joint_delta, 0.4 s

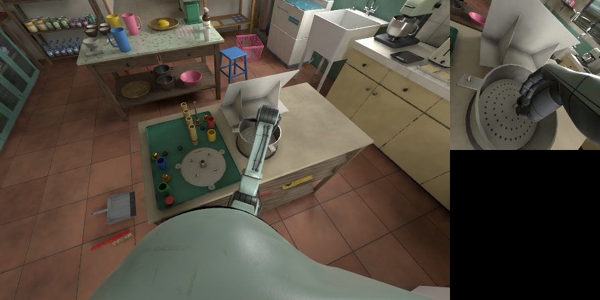R joints 28 28 98 1 -87 -1, 664 -286 886, 2 -1 -100, 89 -45 3, 29, tips 19 32 149, 31 80 150, 8 81 150, -13 48 79. Torso joints 573. Base. Head -9 54. Camera 102 -12 1544, 58 -10 -81, -16 -99 0

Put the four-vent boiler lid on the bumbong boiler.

R496507525501468500514t500492500i500509500m500508500r500500501 B500500500 E500500
